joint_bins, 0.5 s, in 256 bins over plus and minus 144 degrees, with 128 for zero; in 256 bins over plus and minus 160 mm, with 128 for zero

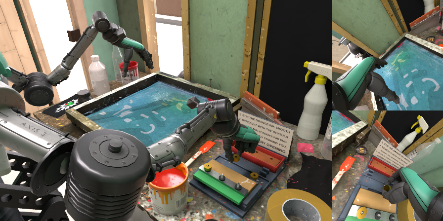R joints 59 60 -68 86 52 -47 36, 588 -336 93, -1 0 -100, 100 -2 -1, 8, tips 15 31 124, 16 63 125, 7 45 63, -10 43 56, -22 42 51. L joints 38 7 -18 107 5 -99 20, 555 125 234, 0 0 -100, -100 0 0, 96, tips 15 12 123, 21 -106 124, 4 -106 125, -13 -107 122, -28 -104 102. Torso joints 259. Base. Camera 118 -705 597, 48 72 -51, 81 -58 -7

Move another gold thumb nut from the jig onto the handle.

126 130 132 120 169 125 62 0 128 130 127 129 126 127 128 128 128 128 128 127 128 128 128 128 128 128 128 128 128 128 255 128 128 128 128 128 128 128 128 128 128 128 128 128 128 128 129 128 128 128
